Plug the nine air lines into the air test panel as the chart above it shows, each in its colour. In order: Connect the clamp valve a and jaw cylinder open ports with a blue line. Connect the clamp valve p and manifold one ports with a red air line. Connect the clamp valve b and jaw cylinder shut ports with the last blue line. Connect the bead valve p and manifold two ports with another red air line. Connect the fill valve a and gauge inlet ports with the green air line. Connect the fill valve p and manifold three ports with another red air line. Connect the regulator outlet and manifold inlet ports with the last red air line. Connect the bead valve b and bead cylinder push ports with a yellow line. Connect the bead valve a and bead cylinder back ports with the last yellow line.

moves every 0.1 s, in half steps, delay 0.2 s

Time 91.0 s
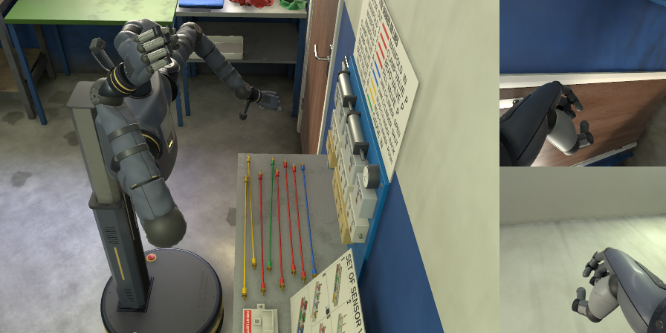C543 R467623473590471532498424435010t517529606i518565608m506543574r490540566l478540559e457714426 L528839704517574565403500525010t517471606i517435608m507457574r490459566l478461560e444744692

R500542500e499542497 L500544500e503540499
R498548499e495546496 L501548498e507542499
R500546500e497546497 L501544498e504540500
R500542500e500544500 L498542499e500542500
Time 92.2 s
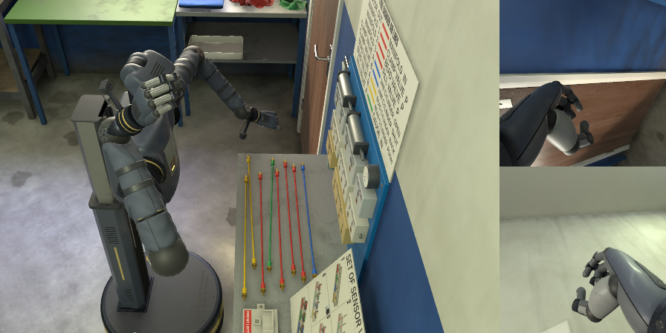C543 R467650473590471532498424435010t517529606i518565608m506543574r490540566l478540559e457741425 L528866704517574565403500525010t517471606i517435608m507457574r490459566l478461560e445771691

R500542500e500542500 L501540498e500542500
R500540500e500540500 L500540500e498542499
R500538500e500540500 L500538500e500540500
R500542500e500544500 L497544501e500542500
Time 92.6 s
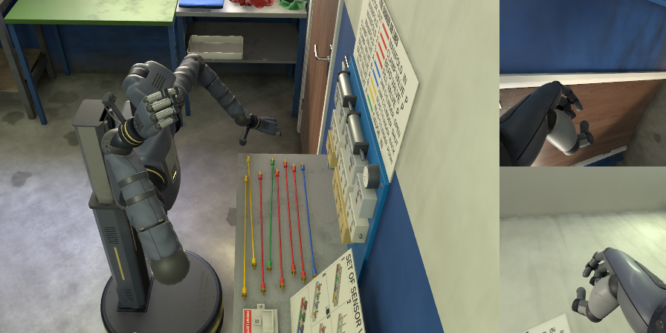C543 R467659473590471532498424435010t517529606i518565608m506543574r490540566l478540559e456750425 L528875704517574565403500525010t517471606i517435608m507457574r490459566l478461560e445779691

R500546500e500546500 L500546500e500546500
R500546500e502544501 L500546500e500546500
R500542500e502542501 L500542500e500542500
R500544500e500544500 L500542500e500542500
